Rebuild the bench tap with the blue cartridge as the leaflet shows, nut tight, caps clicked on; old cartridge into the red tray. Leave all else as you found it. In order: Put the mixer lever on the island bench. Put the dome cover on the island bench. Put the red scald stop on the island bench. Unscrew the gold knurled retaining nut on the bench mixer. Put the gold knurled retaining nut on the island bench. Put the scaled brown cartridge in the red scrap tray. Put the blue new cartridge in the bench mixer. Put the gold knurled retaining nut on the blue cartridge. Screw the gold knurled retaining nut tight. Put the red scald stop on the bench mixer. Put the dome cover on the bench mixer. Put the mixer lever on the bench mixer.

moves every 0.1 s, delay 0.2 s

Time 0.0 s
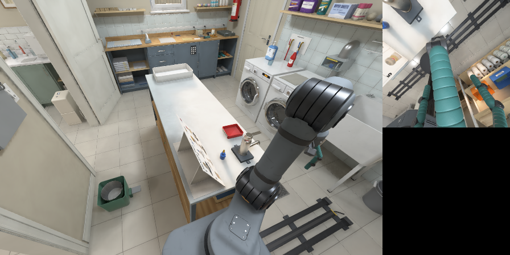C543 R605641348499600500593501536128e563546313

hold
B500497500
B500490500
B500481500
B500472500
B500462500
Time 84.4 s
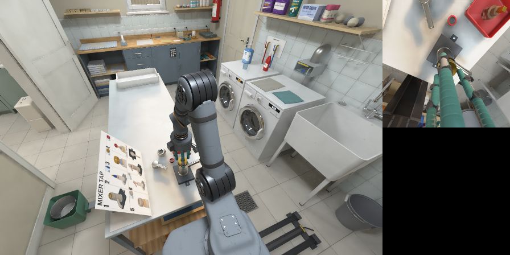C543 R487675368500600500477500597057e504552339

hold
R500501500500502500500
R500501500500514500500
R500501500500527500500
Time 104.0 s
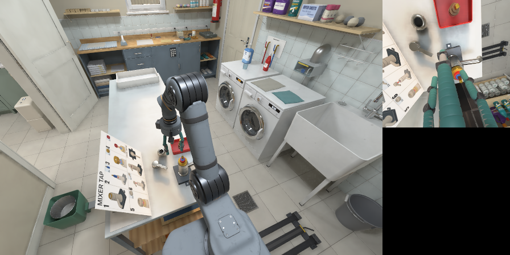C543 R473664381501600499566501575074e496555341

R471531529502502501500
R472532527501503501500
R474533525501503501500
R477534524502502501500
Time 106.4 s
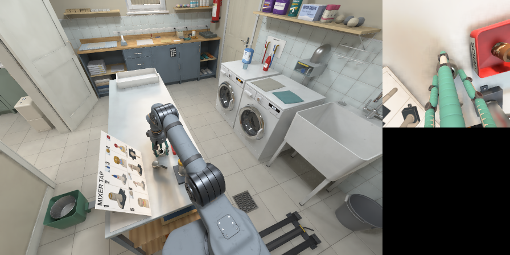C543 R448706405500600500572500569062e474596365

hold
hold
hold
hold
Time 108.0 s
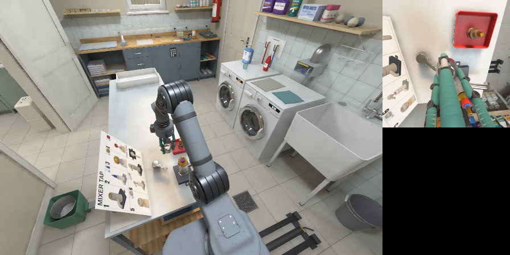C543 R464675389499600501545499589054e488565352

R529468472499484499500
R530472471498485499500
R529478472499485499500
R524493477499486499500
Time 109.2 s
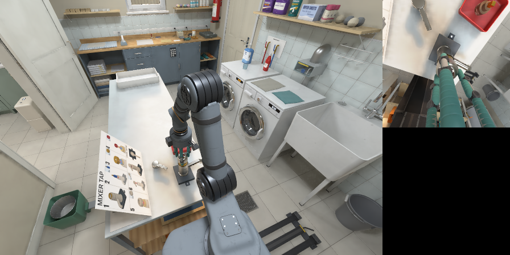C543 R487669367500600499498501600054e506550335

hold
hold
R500502500500506500500
R500505500500512500500
R500505500500518500500
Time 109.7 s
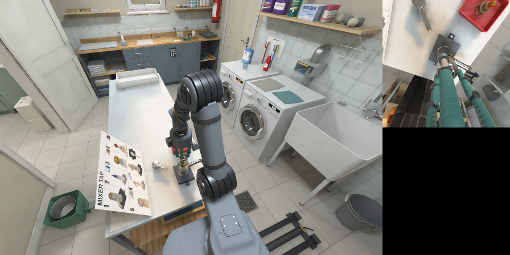C543 R487669368500600500499500600054e506550335

R500504501500524500500
R500503500500528500500
R500503500501529500500
R500502500501526500500
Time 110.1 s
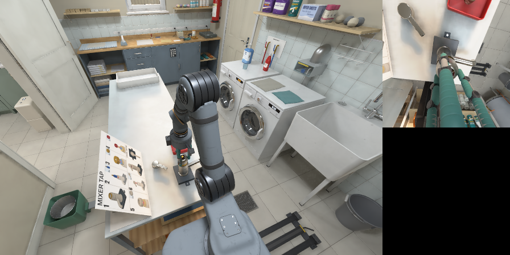C543 R487671368500600499530501595054e504551336

R500501500500520500500
R500501500500512500500
hold
hold
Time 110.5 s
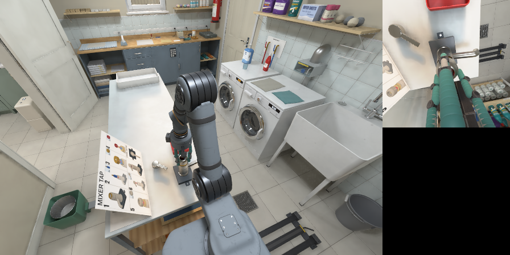C543 R487672368500600500562500579054e503551336

hold
R500502500
R500505500
R500506500
R500505500
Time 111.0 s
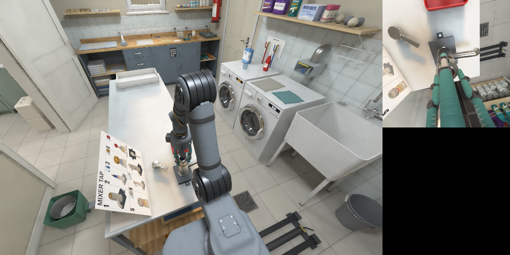C543 R487673368500600500563500578054e502551337

R500504500
R500503500
hold
R500500500
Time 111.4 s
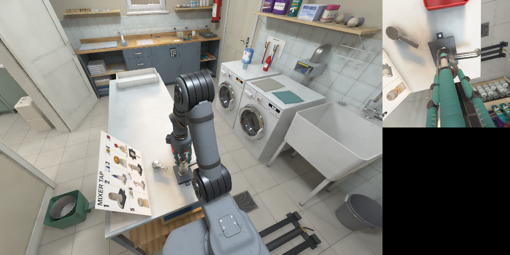C543 R487675368500600500563500578054e501552339

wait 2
R500502500
R500504500
R500506500
R500507500
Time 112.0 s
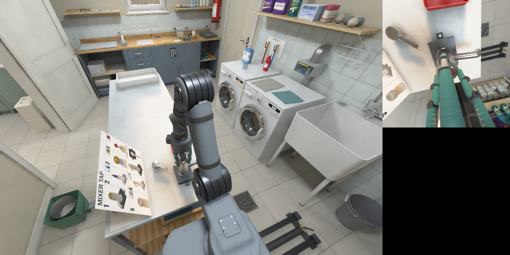C543 R487676368500600500563500578054e501552339

R500508500
R500509500
R500509500499500500500
hold
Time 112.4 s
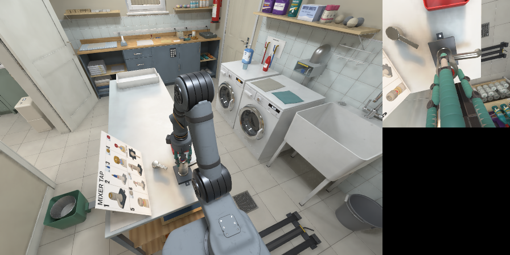C543 R486676368500600501563499578054e501553340

hold
R500506500
R500503500
R500501500
R500499500
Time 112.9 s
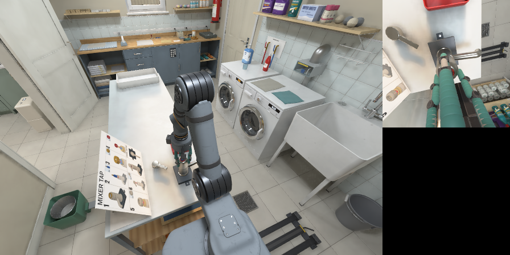C543 R487676368500600501563500578054e501553340

hold
hold
R500499500499500500516
hold
hold
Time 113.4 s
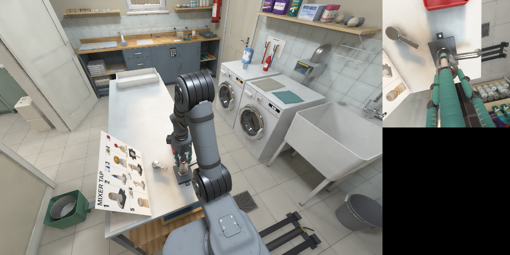C543 R487676368500600501563500578054e502552339

hold
hold
R500500500
R500498500
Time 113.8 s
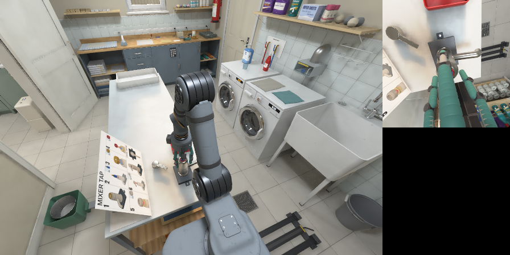C543 R487676368500600500563500578071e502552339

R500490500
R500480500
R500470500
R498464500500499500496e507489475
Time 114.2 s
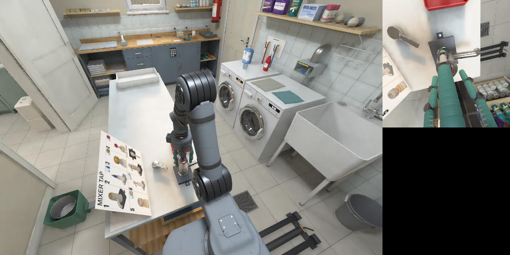C543 R487672368500600500563500578071e502552337

R491470503500494500500
R481480506500489499500
R468496510500485499500
R458509513500484500500
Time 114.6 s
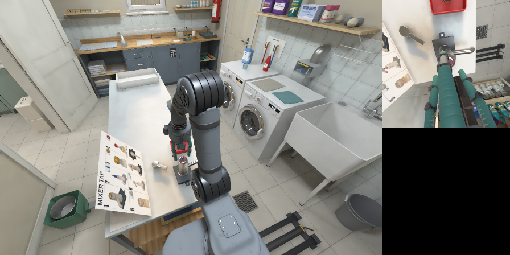C543 R485660368499600500560500580067e505548329

R455519514500484500500
R456525513500483500500
R459529512500483500500
R461532512501484501500
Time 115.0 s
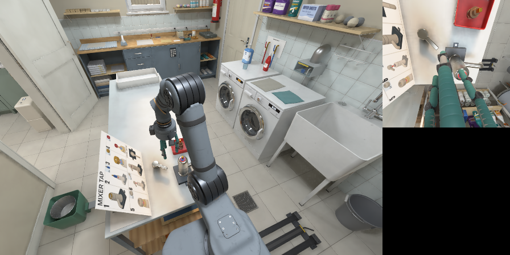C543 R469662373500600500539500592067e495552335

R464535512501484501500
R467538510501484501500
R473540508501484501500
R480539506501486501500
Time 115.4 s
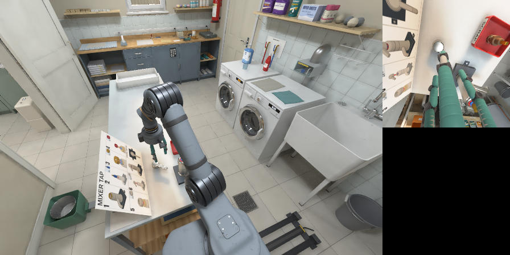C543 R450678379501600499512501599067e480563345

R488533504501489502500
R495525502501491502500
R500513501501495501500
hold
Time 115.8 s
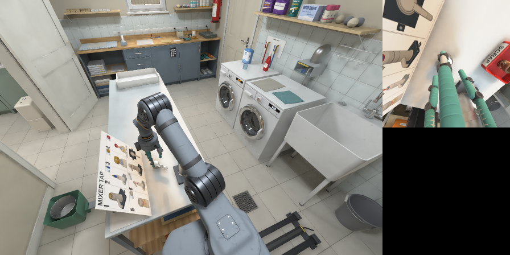C543 R442694381500600500492500600067e470576351

hold
hold
R500512500
R500522500
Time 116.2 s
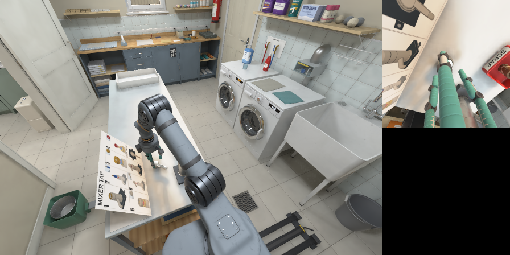C543 R442696381500600500489500599067e469578352

R500524501
R500520500500501500500
R501511500
R500503500
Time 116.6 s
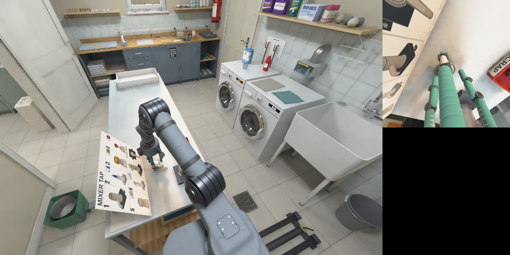C543 R442704381500600500490500599067e468583354

hold
R500500500500500500468
hold
hold
hold
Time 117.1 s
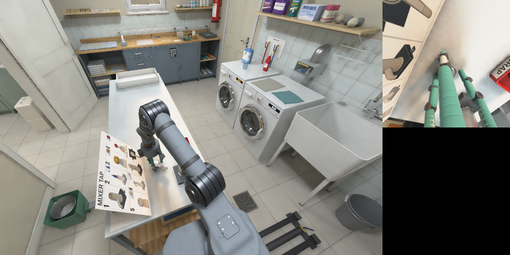C543 R442706381500600500490500600066e467585355

hold
hold
hold
hold
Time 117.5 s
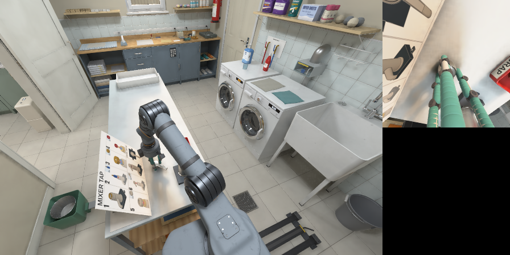C543 R442706381500600500490500600045e467585355

hold
hold
hold
hold
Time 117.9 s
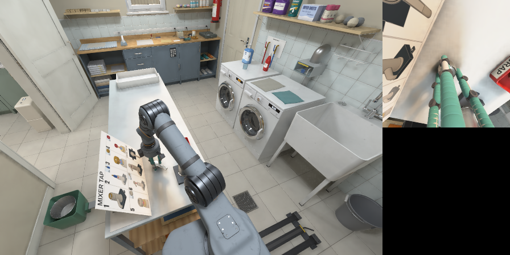C543 R442706381500600500490500600044e467585355

R500489500
R501477500
R504464499
R507455497499498500500
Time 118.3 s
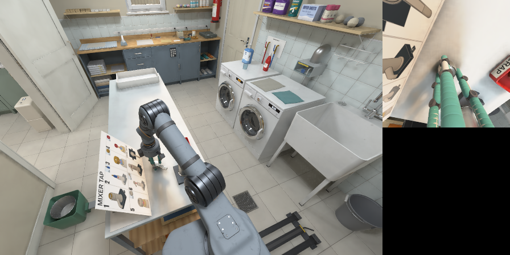C543 R442704381500600500490500600044e467584354

R513451495499492500500
R520452494500486499500
R526455492500483499500
R531459490499482499500
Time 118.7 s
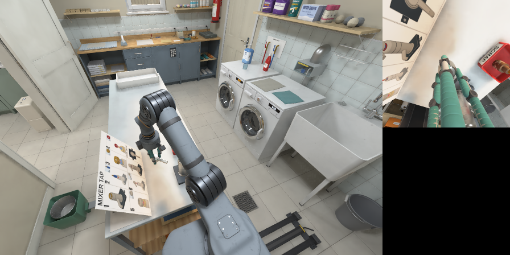C543 R445689380499600500487500599044e475570349

R537464488499482499500
R541469487499482499500
R545475486499481499500
R546480486499481499500
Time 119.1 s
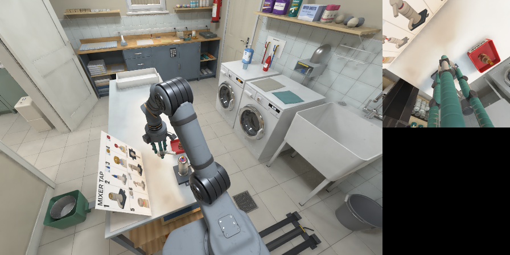C543 R459667376499600501459499591044e489557340

R545487486499482499500
R541495487499482499500
R528504491499484499500
R514509496500488499500
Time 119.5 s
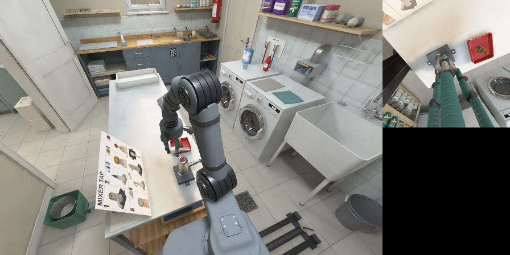C543 R476659371499600501438499578044e506549331

R505507499500493499500
hold
hold
R501502499500499500500
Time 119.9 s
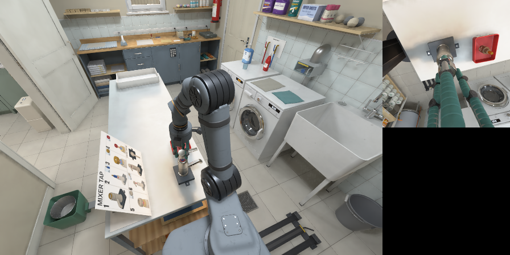C543 R487661368500600500422500563044e511548330

R500505499500498500500
R500506500
R500506500
R500507500
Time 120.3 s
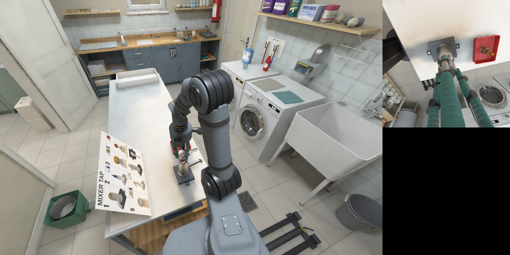C543 R487662367500600500421500562044e511548331

R500507500
R500506500
R500504500
R500502499
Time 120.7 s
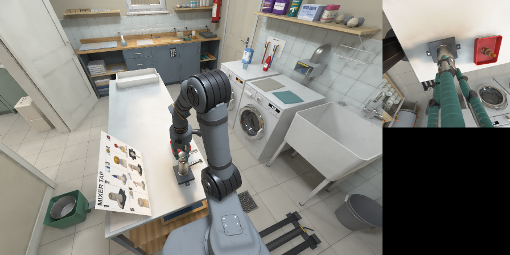C543 R487665368500600500421500561044e510549333

hold
hold
R500503500
R500505500
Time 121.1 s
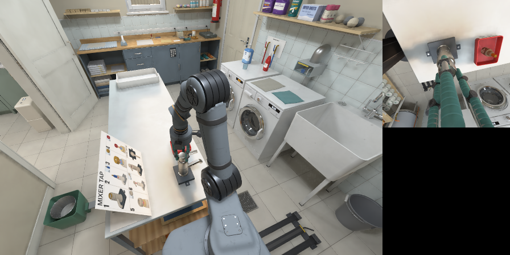C543 R487666368500600500421500561044e509549333

R500507500
R500509500
R500510500
R500511500
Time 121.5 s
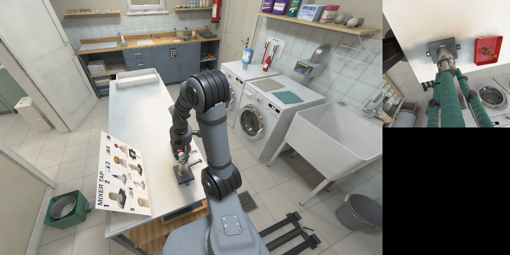C543 R487666368500600501421499561044e509550334

hold
hold
R500507500
R500503499
R500501499
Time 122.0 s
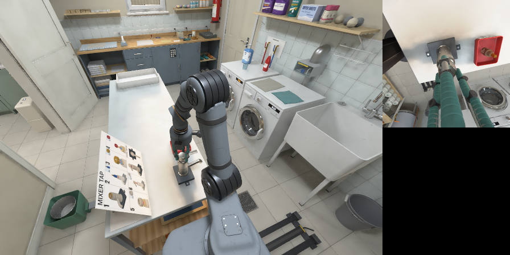C543 R486666368499600500421499561044e509550335

R500499499
hold
hold
R500499499499500499516
hold
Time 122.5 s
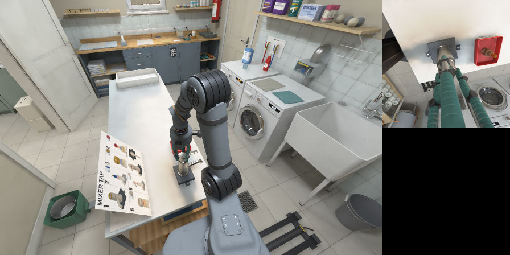C543 R487666367499600500421499561044e509549333

R500499500500500500500
hold
R500499501500500500540
R500493500500500500540
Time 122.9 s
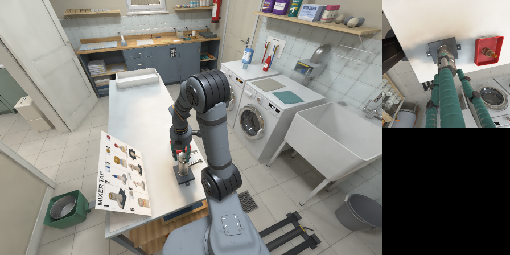C543 R487666367500600500421500561060e509549333

R500485500500500500540
R500475499500500500539
R501469498
R502469496
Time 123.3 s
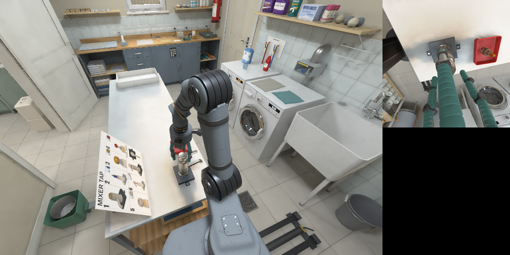C543 R487662367500600500421500561079e511548331

R503471494
R503477493
R502485494
R501493497
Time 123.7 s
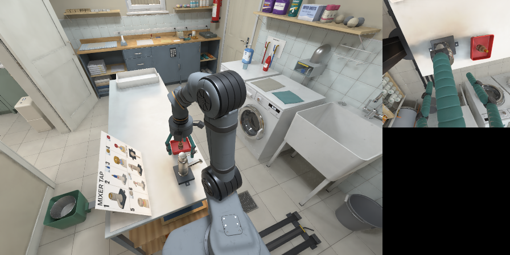C543 R488649366499600500421499561110e516546323

R500498499
hold
hold
hold
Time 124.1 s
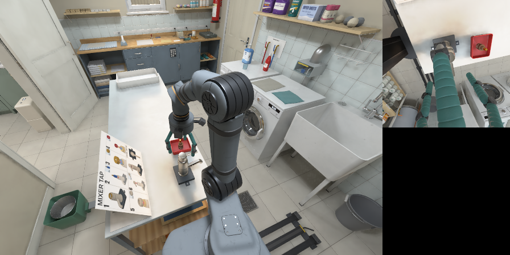C543 R488644364500600500421500561110e518545320

hold
hold
hold
hold
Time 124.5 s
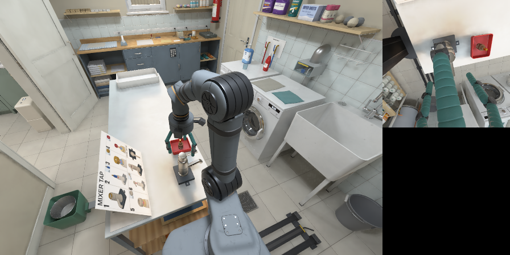C543 R488644364500600500421500561110e518545320

hold
hold
hold
hold
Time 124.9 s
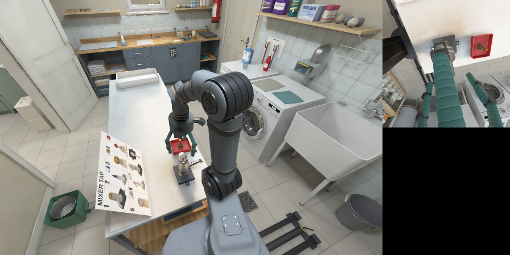C543 R488644364500600500421500561110e518545320

done
